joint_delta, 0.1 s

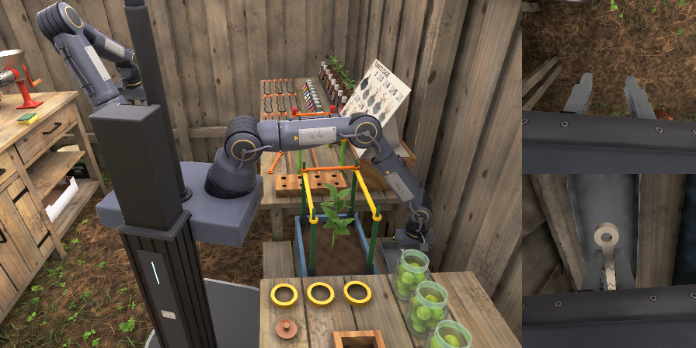R joints 74 69 -21 55 28 39 -110, 141 -731 666, 3 -2 -100, -21 98 -3, 12. L joints 21 2 7 116 -23 59 -3, 337 332 1049, 0 0 -100, 0 100 0, 40. Torso joints 568. Base. Camera -787 -510 1561, 81 25 -53, 26 -96 -6

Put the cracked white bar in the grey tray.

R514565506433499496512488 L500500500500499500501500 B500500500
